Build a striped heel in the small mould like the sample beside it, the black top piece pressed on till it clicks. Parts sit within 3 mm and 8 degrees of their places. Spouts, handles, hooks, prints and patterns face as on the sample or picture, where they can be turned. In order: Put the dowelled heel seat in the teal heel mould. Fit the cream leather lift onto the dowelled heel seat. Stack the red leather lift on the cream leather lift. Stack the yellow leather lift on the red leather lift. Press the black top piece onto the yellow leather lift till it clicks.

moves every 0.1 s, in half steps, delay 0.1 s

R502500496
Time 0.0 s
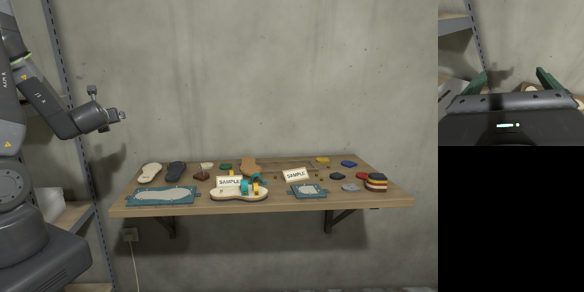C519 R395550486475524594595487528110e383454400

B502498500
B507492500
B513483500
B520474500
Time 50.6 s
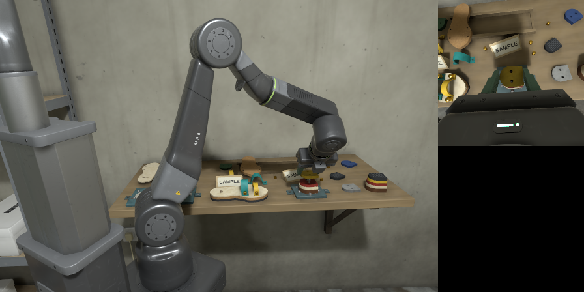C519 R571599457501576565600500498051e499495407

R500514497
R500518497
R500522497
R500528497
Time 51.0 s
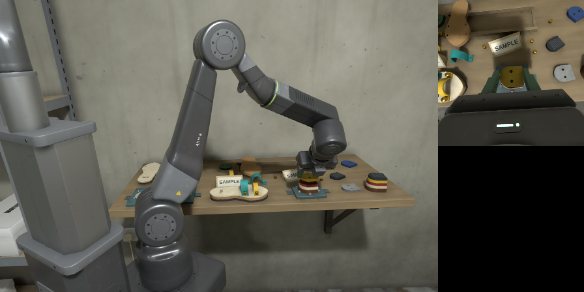C519 R571602457500576565600500499051e501496407

R502528499
R502518499
hold
R502510499
R502504499
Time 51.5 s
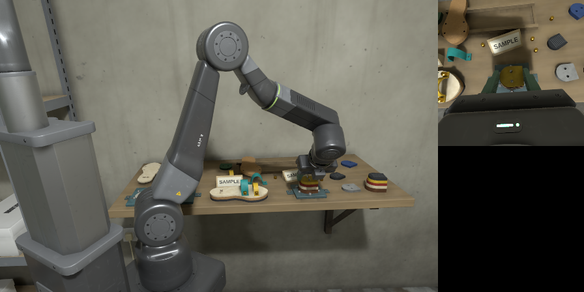C519 R571604457500575566600500499051e503497408

R502502499
hold
hold
hold
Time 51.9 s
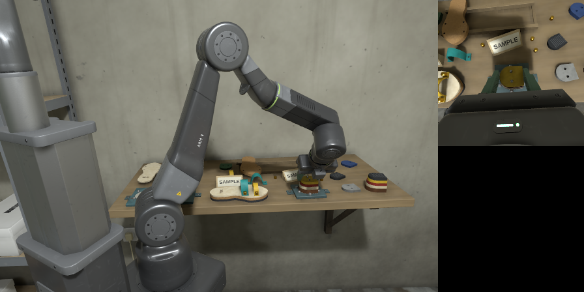C519 R572604457500576566600500499051e502497408

hold
R500502497500500500516
hold
hold
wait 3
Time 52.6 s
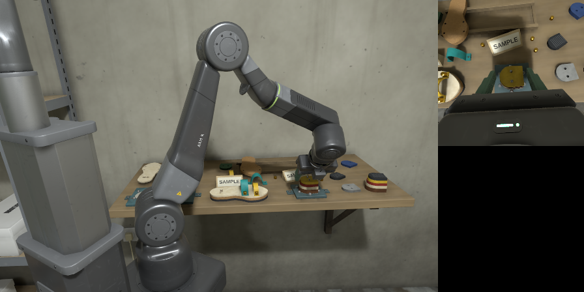C519 R572604457500576566600500499067e502497408

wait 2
R504488499500506500500
R510476502499516498500
R525474513497528500500
R542482527498540501500
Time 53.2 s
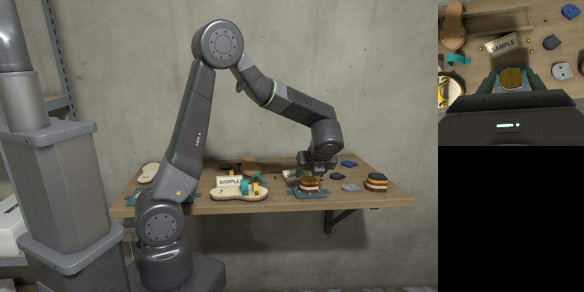C519 R573601458506576564600500491067e500495407

R557492535497548500500
R564502540496554501500
R565510542496554501500
R565514539496554501493
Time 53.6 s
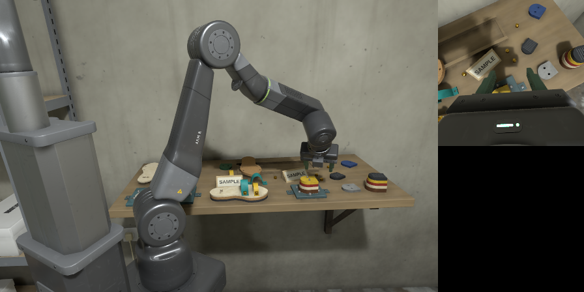C519 R585599466528578556590500456067e498495412

R559516534498550501500
R554516532498546501500
R549518529498544501500
R544520526498540501500
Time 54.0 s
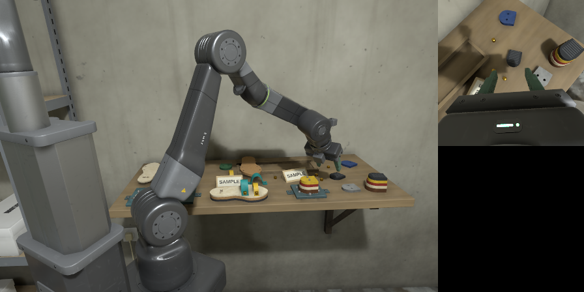C519 R598603474544580541568500427060e502499421

R538520520498534501500
R533520517498530501500
R522520510500524500500
R512516505500516500500
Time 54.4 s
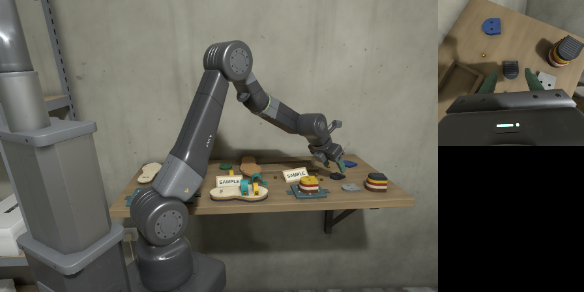C519 R605607479552581528548500412060e506505430

R506510500500508500500
R503508497
hold
hold
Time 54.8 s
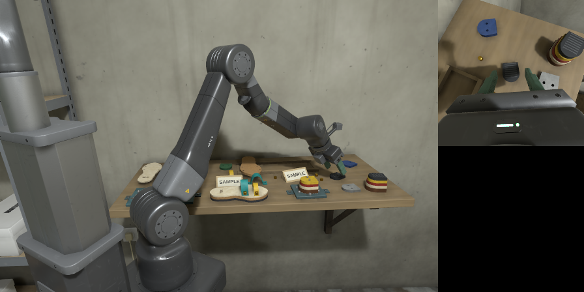C519 R606609480553581525543500410060e508506432

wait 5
R510512502
R517524507500498500500
R512528505
R503522500
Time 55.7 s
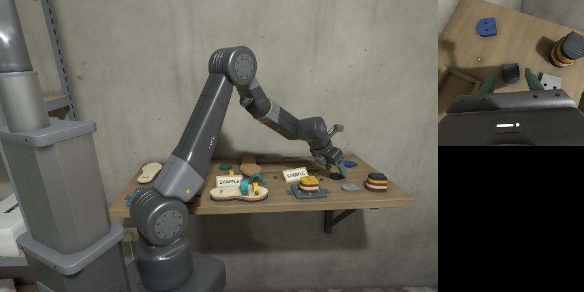C519 R608611481553581525544499410060e510508434

R500514497
hold
hold
R502500499500500500460
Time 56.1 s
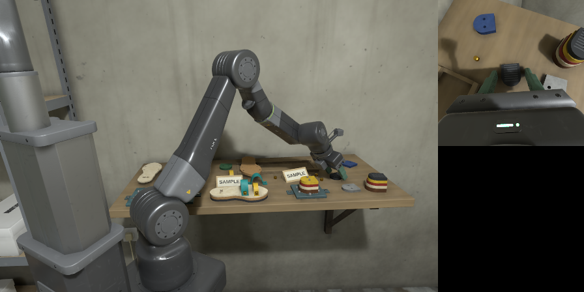C519 R608615481553581525544499410060e512510435

R502500499500500500460
R500500497500500500460
R502500496501500502460
R502500496501500502490
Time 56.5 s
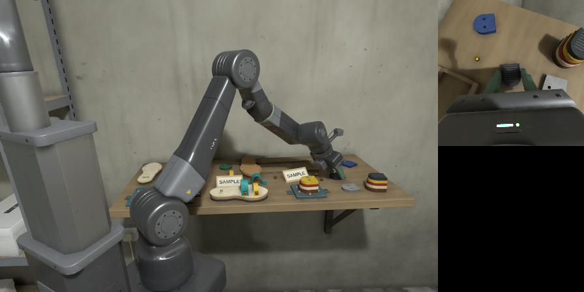C519 R608615481553581525544499410043e512510435

R500502497500500500490
R500502497500500500490
hold
hold
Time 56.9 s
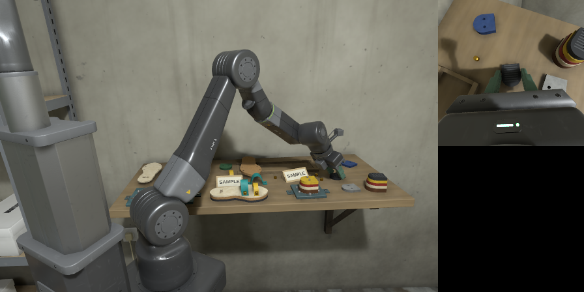C519 R608615481553581525544500410043e512510435

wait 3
R499484496500502500500
R493466492500506500500
R475448480502514499500
R453444464502522499500
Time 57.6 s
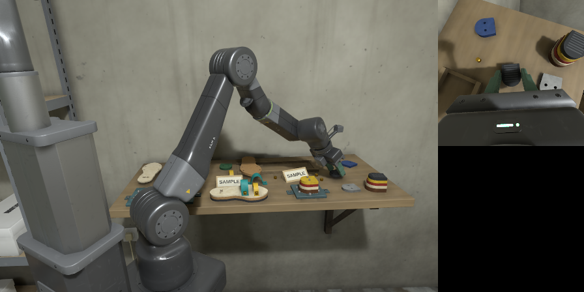C519 R607610480554581524541500409043e510508434

R436452450500526500500
R427464444498528501500
R424474439500528500500
R421482439500528500500
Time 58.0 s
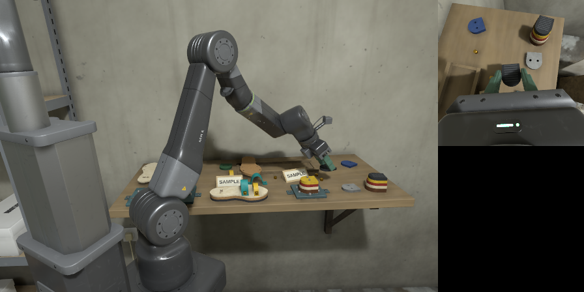C519 R592600470558581512522499402043e497499426

R423488442501528502500
R430492447501526502500
R448498458500518500500
R467504471500512500500
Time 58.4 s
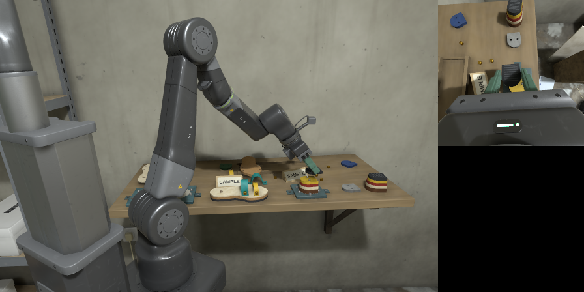C519 R576597458559581502503500400043e484492418

R484506485
R495506494
hold
hold
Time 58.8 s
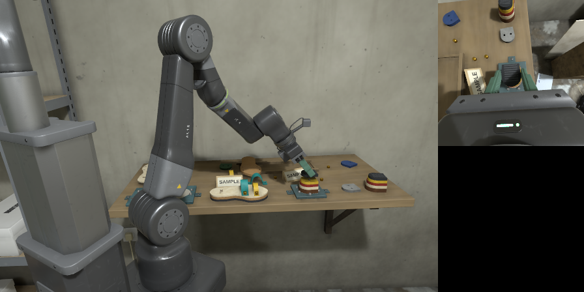C519 R573598455559581499499500400043e482491416

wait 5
R502506496
R500510494
R500514494
R500516497
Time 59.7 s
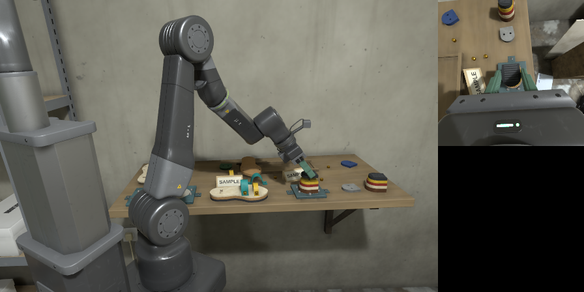C519 R573599455559581499499500400043e482491417

R500518497
R500518497
R502522496
R502530496
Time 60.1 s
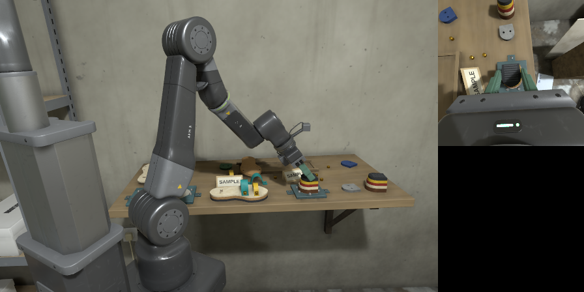C519 R573602455560580499499500400043e484492418

R502530496
hold
R500518497
R500508497
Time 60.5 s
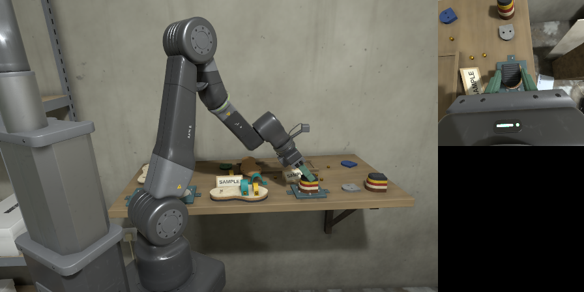C519 R573602455561580500499500400043e485492418

R500500497
R500492497
hold
R500494497
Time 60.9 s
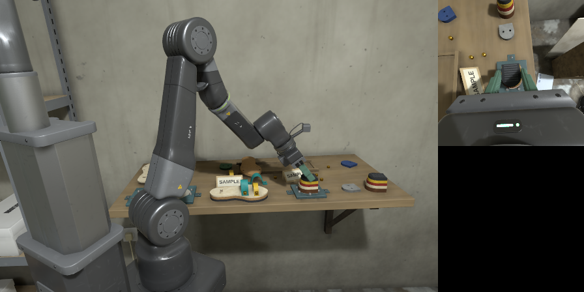C519 R573602455559581499499500400043e484492418

hold
hold
hold
R502504496
R502506496
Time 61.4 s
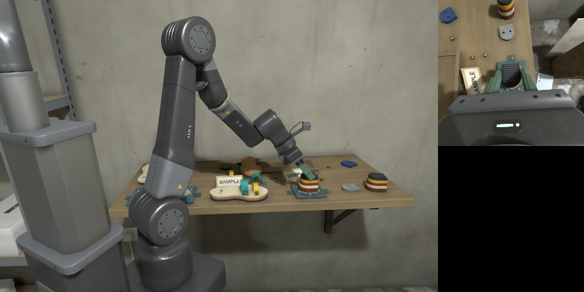C519 R573601455559581499499500400043e483492417

R502506496
R502504496500500500516
hold
hold
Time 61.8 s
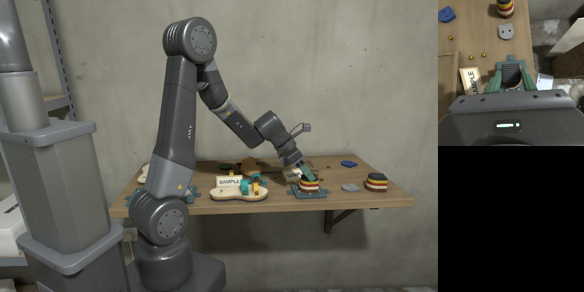C519 R573602455559581499499500400043e484492418

hold
hold
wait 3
R500488497
R499470498
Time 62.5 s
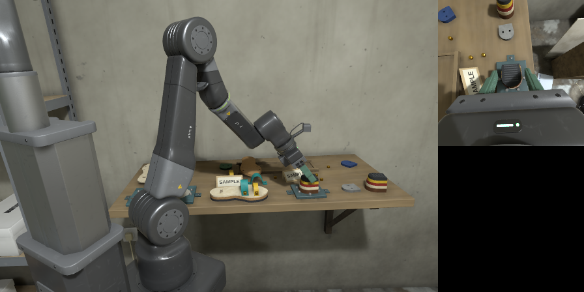C519 R573602455559581499499500400059e484492418

R487454498
R476444497
R466442498
R463448497
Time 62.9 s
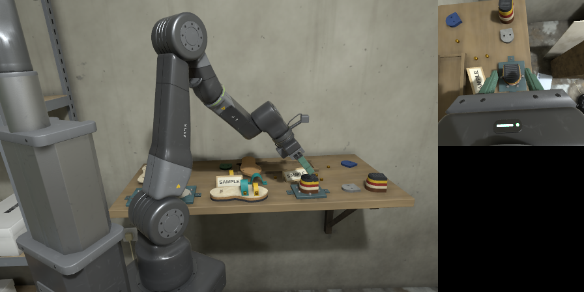C519 R570593455559581499500500400059e477489413

R469462498
R479476497
R490488498
hold
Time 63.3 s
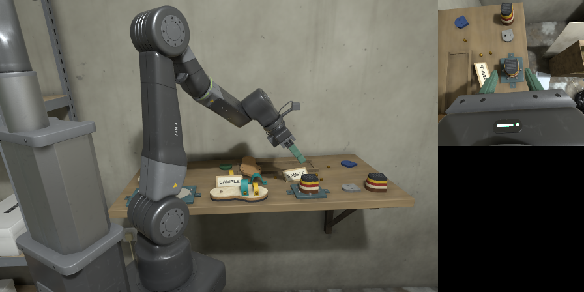C519 R563584455559581499500500400059e469487407

hold
R500502497
hold
hold
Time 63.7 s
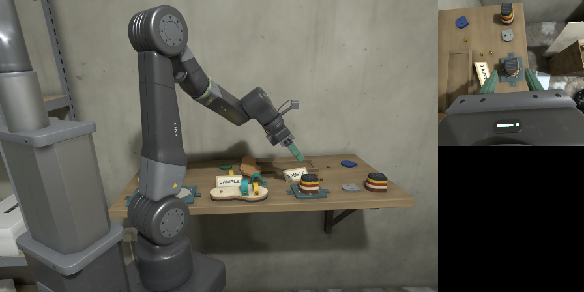C519 R563583455559581499499500400059e468487406

hold
hold
hold
hold
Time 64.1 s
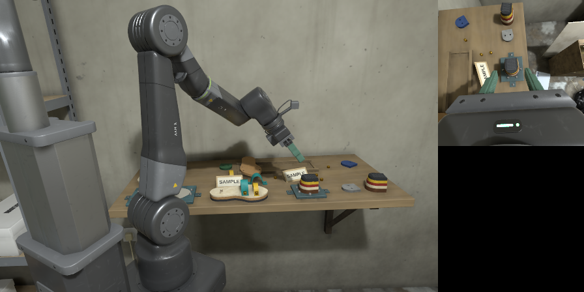C519 R563583455559581499499500400059e468487406

done
